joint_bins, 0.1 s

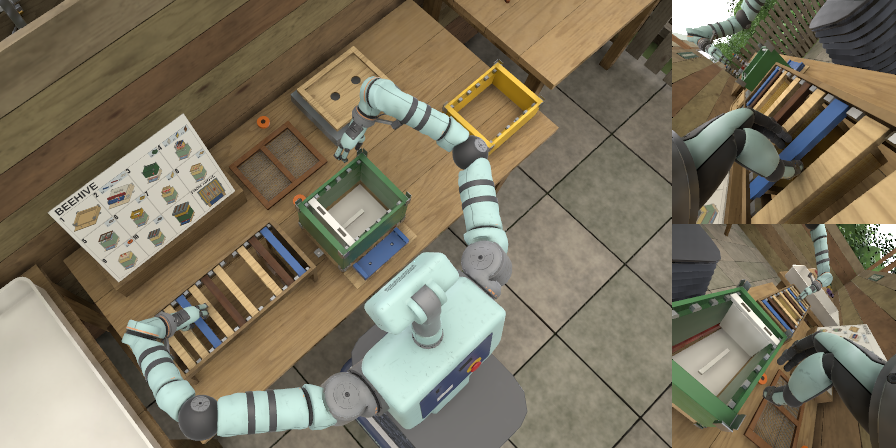R joints 81 61 -36 77 148 -113 -17, 571 -218 276, 1 1 -100, -2 100 1, 34, tips 13 16 104, 18 62 105, 3 63 105. L joints 108 83 -120 76 -40 81 51, 521 376 147, 0 -9 -100, 0 100 -9, 29, tips 13 -19 104, 18 -60 106, 3 -60 105. Torso joints 157. Base. Camera 48 284 1740, 26 -22 -94, -66 -75 -1

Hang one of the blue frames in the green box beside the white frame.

128 128 128 128 128 128 128 109 128 128 128 128 128 128 128 128 128 128 128 128 128 128 128 128 78 128 125 128 128 131 128 128 130 128 128 128 128 128
